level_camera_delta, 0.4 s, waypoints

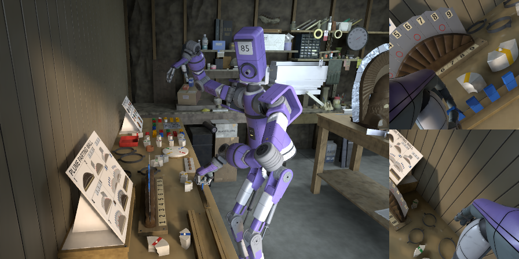R -97 199 1725, 0 100 -1, -90 -1 -43, 96, tips 15 -12 123, 21 106 124, 4 106 125, -13 107 122. L 44 692 1323, -8 100 -1, 99 8 14, 0, tips 18 -37 106, 19 -53 108, 6 -43 70, -10 -41 62. Base. Camera 737, 0 28 96, 100 -1 0

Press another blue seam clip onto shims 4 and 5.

R500500500t500500500 L468447481500499500501t502486491i503515491m500500496r500500497 B500500500
